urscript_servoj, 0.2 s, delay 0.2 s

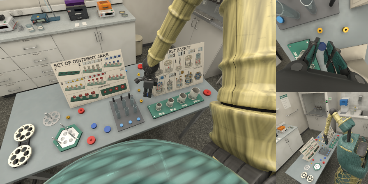R joints 137 17 6 127 -60 -18 -9, 573 -255 964, 0 0 -100, 87 -49 0, 24. Torso joints 759. Base. Head -20 51. Camera 122 -26 1601, 59 -21 -78, -34 -94 0
servoj([2.3830, 0.2891, 0.0989, 2.2113, -1.0518, -0.3204, -0.1631])
rq_move(201)
set_torso([0.759])
set_base([0.000, 0.000, 0.0000])
set_head([-0.3428, 0.8954])

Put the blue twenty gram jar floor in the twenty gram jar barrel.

servoj([2.4358, 0.3316, 0.0876, 2.2913, -1.1732, -0.3402, -0.3659])
rq_move(254)
set_base([0.000, 0.000, 0.0001])
